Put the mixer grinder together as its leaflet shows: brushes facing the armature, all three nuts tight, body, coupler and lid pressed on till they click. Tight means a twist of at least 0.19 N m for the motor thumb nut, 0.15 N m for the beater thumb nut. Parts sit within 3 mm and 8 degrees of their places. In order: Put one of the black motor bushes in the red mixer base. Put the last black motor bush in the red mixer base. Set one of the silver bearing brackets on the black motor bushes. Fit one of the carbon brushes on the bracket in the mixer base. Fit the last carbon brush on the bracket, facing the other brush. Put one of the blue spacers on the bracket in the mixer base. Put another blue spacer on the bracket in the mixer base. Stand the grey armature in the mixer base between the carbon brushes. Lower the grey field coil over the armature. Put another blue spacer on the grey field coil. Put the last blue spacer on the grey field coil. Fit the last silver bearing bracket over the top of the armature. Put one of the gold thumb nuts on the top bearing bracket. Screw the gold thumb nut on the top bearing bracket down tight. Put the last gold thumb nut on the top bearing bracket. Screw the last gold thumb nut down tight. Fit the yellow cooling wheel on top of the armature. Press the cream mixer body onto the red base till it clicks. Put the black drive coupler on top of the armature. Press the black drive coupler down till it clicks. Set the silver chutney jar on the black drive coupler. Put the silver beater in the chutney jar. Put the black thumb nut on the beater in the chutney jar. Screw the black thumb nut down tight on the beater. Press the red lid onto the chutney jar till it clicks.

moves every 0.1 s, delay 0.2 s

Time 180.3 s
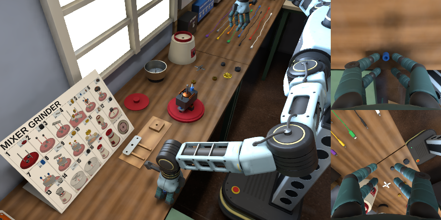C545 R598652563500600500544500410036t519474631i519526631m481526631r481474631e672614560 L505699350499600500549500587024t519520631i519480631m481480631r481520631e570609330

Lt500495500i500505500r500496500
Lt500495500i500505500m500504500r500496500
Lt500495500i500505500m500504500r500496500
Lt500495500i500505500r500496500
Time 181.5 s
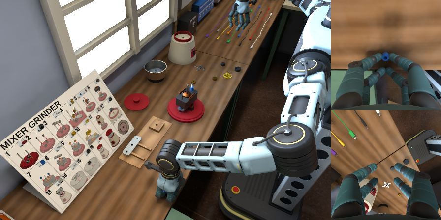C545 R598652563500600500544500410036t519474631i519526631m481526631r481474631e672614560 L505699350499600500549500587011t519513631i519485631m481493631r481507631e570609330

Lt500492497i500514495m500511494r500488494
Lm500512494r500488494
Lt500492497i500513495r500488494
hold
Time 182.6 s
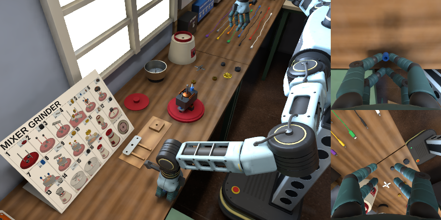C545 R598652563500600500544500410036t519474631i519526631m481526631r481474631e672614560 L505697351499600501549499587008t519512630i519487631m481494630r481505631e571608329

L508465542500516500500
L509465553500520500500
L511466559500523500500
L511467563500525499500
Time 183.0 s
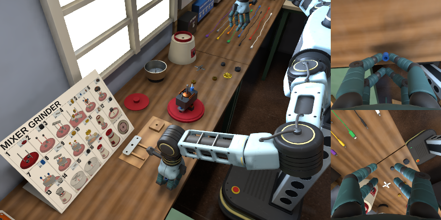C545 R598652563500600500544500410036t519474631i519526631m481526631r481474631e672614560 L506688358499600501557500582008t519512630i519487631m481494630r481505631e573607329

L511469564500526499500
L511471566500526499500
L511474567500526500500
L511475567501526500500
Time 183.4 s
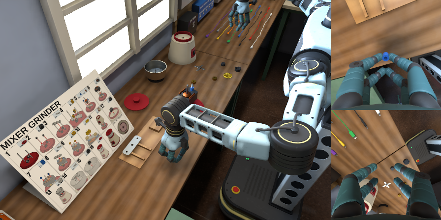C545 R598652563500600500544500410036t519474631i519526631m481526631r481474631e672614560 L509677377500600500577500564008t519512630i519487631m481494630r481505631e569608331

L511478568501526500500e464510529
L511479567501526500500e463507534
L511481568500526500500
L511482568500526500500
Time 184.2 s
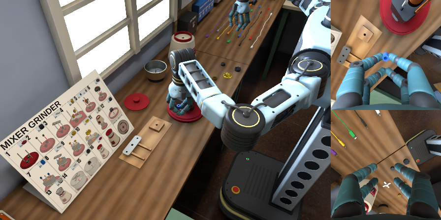C545 R598652563500600500544500410036t519474631i519526631m481526631r481474631e672614560 L515664420500600500599500512008t519512630i519487631m481494630r481505631e547613351

L507495541501516500500
L506498528501511501500
L504499515
hold
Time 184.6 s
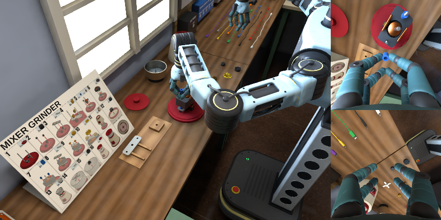C545 R598652563500600500544500410036t519474631i519526631m481526631r481474631e673614560 L518661439501600500599499489008t519512630i519487631m481494630r481505631e539615366

L501500501500501500500
hold
hold
hold
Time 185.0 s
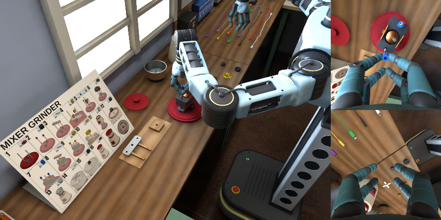C545 R598652563500600500544500410036t519474631i519526631m481526631r481474631e673614560 L519661443500600501599500483008t519512630i519487631m481494630r481505631e538615369

hold
hold
L500499498
hold
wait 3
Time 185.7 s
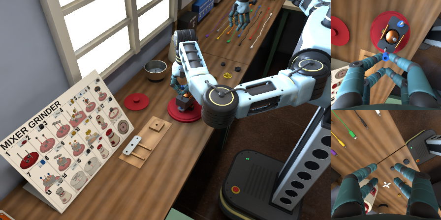C545 R598652563500600500544500410036t519474631i519526631m481526631r481474631e673614560 L518661443500600500599500483008t519512630i519487631m481494630r481505631e538615369

L501500499
L501502499
L501503499
L501505499
L501506500
L501507500
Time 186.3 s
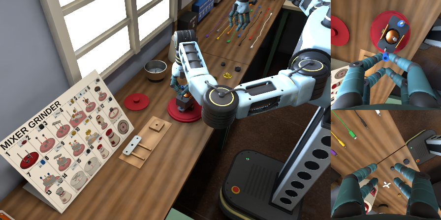C545 R598652563500600500544500410036t519474631i519526631m481526631r481474631e673614560 L518661443500600500599500483008t519512630i519487631m481494630r481505631e538615369

L500507500
L500507500
L500507499
L501507499
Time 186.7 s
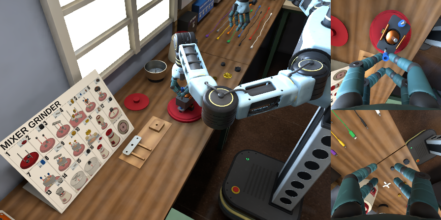C545 R598652563500600500544500410036t519474631i519526631m481526631r481474631e673614560 L518664443500600500599500483008t519512630i519487631m481494630r481505631e538616369

L501507499
L501507499
L501507499
L501505499
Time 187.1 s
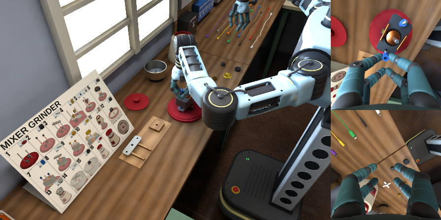C545 R598652563500600500544500410036t519474631i519526631m481526631r481474631e673614560 L518666443500600500599500483008t519512630i519487631m481494630r481505631e538617369

L501504499
hold
hold
hold
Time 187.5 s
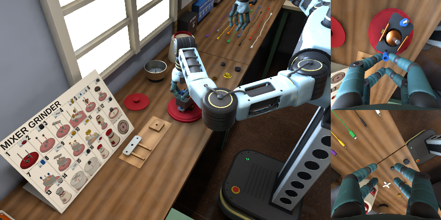C545 R598652563500600500544500410036t519474631i519526631m481526631r481474631e673614560 L518668443500600500599500483008t519512630i519487631m481494630r481505631e539617369

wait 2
L500501500
L500503500
L500505500
L501506500
L501506499
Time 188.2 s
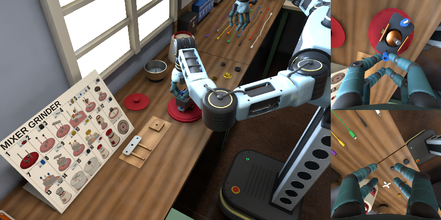C545 R598652563500600500544500410036t519474631i519526631m481526631r481474631e673614560 L518669443500600500599500483008t519512630i519487631m481494630r481505631e539618369

L501506499
L501506499
L501506500
L501505500
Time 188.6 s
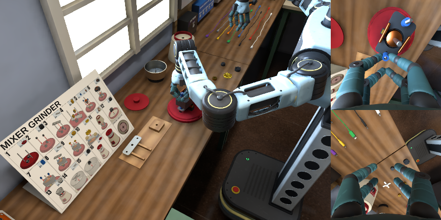C545 R598652563500600500544500410036t519474631i519526631m481526631r481474631e673614560 L518671443500600500599500483008t519512630i519487631m481494630r481505631e539618369

hold
L500502499
hold
hold
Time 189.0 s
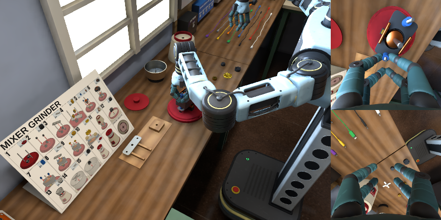C545 R598652563500600500544500410036t519474631i519526631m481526631r481474631e673614560 L518672443500600500599500483008t519512630i519487631m481494630r481505631e539619369

hold
L501501499
L501502500
L501503500500500501500
L501504500
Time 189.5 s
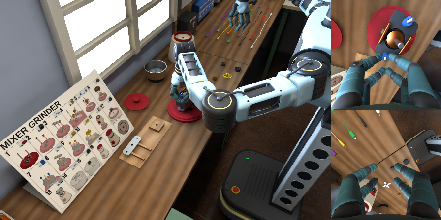C545 R598652563500600500544500410036t519474631i519526631m481526631r481474631e673614560 L518673443500600500599500483008t519512630i519488631m481494630r481505631e539619369

L501504500
L500504500
L500503500
Lt500494498i500509497m500509496r500491496
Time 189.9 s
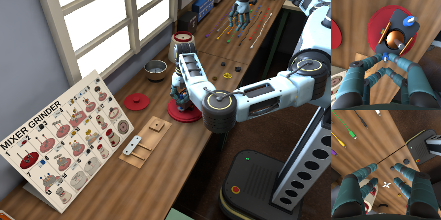C545 R598652563500600500544500410036t519474631i519526631m481526631r481474631e673614560 L518674443499600500599501483008t519512630i519488631m481494630r481505631e539619369

Lt500498499i500503499m500503499r500497499
Lt500501500i500499500m500499500r500501500
Lt500503500i500497500m500497500r500503500
Lt500505500i500495500m500495500r500505500
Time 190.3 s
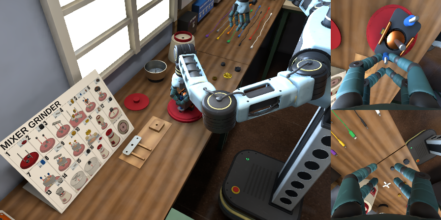C545 R598652563500600500544500410036t519474631i519526631m481526631r481474631e673614560 L518675443499600500599501483008t519512631i519487631m481494630r481506631e539620369

Lt500508500i500492500m500490500r500511500
Lt500505500i500495500m500490500r500511500
Lt500502500i500498500
Lt500499500
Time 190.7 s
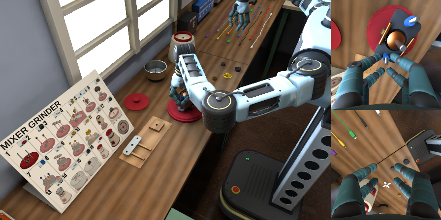C545 R598652563500600500544500410036t519474631i519526631m481526631r481474631e673614560 L518675443499600500599501483018t519518631i519483631m481489631r481511631e539620369

hold
hold
L501497499
L501493499500500499500
L501485499
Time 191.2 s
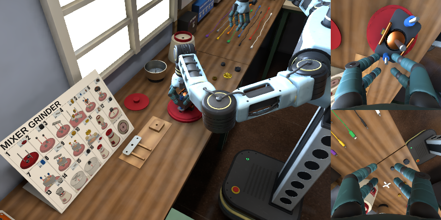C545 R598652563500600500544500410036t519474631i519526631m481526631r481474631e673614560 L518675443499600500599501483022t519519631i519481631m481481631r481519631e539620369

L501476499
L501465499
L501457499
L501456499
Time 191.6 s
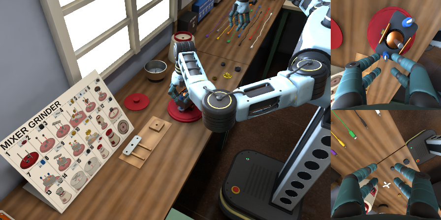C545 R598652563500600500544500410036t519474631i519526631m481526631r481474631e673614560 L518671443500600500599500483022t519519631i519481631m481481631r481519631e539619369

L501459499
L502469499e498485503
L502478499e499490502
L501487500
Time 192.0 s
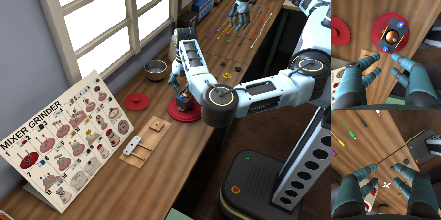C545 R598652563500600500544500410036t519474631i519526631m481526631r481474631e673614560 L518658443500600501599500483022t519519631i519481631m481481631r481519631e538614370

hold
L501498499
hold
hold
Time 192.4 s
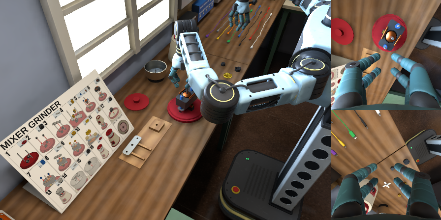C545 R598652563500600500544500410036t519474631i519526631m481526631r481474631e673614560 L519652443500600500599500483022t519519631i519481631m481481631r481519631e538612370

hold
B501503499
B505510498
B511521495
B516532492
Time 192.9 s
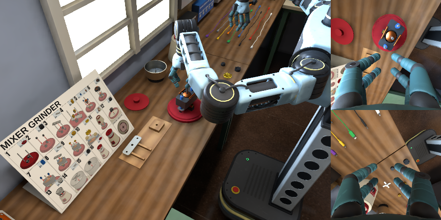C545 R598652563500600500544500410036t519474631i519526631m481526631r481474631e673614560 L518652443500600500599500483022t519519631i519481631m481481631r481519631e537612370

B521542489
B525550488
B528556486
B530559485
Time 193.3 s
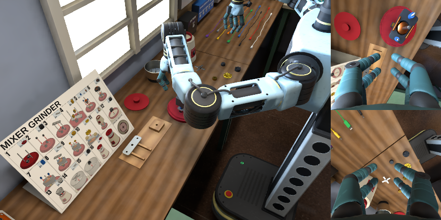C545 R587652555500600500542500409036t519474631i519526631m481526631r481474631e664614552 L505652437500600500598500481022t519519631i519481631m481481631r481519631e525612365

B531560485
B530559485
B528556486
B526551487
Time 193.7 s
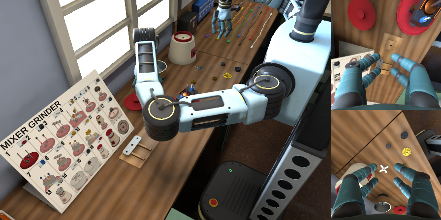C545 R570652542500600500538500407036t519474631i519526631m481526631r481474631e646614537 L482652428500600500597500476022t519519631i519481631m481481631r481519631e500612355

B522543489
B517533492
B511523495
B506512497
